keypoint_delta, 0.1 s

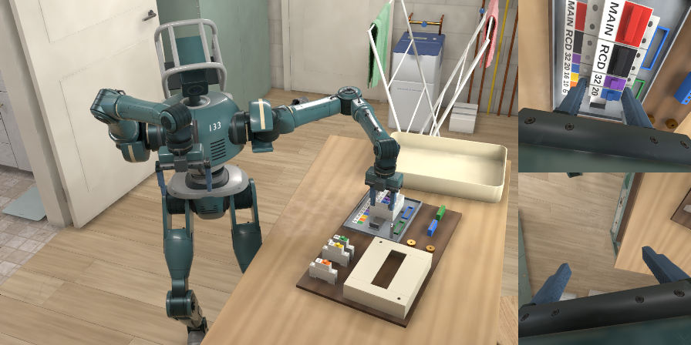R -238 826 1248, 0 100 0, 100 0 6, 110. L 343 1097 1511, 0 100 0, 86 -1 -52, 54. Base. Camera 1173, -3 53 85, 100 5 0

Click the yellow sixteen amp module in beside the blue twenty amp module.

R500500500 L500495500509500495491500505 B500500500
